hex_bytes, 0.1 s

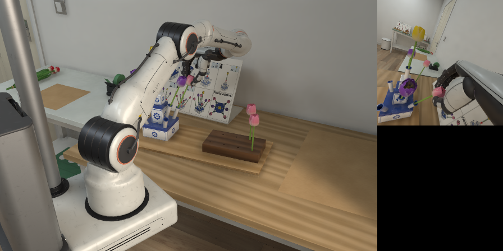R -7 607 1505, -37 92 11, -53 -31 79, 25, tips 21 43 176, 33 88 177, 9 91 178, -15 61 79, -31 60 72. Base. Camera 850, -1 49 87, 100 2 0

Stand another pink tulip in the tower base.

8027FD812800812804ED2800800800800800800800800800800800800800800800800800800
